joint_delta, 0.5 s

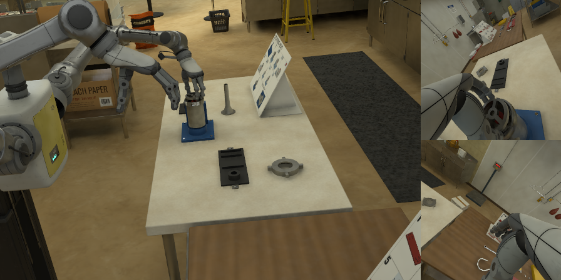R joints 1 134 28 98 123 -71 27, 523 -425 1390, 0 0 -100, 100 0 0, 104, tips 9 -10 133, 25 112 135, 7 113 135, -11 113 131. L joints 74 98 -71 105 127 -55 -38, 574 442 1065, 0 -3 -100, -58 81 -2, 63, tips 12 -10 134, 26 -89 136, 7 -90 135, -11 -46 60. Torso joints 710. Base. Camera 694 -1438 1794, -3 89 -45, 100 -1 -10

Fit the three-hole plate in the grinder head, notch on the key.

L495500499502498505498485t501485499i499507500m500508499r500500500 B500500500
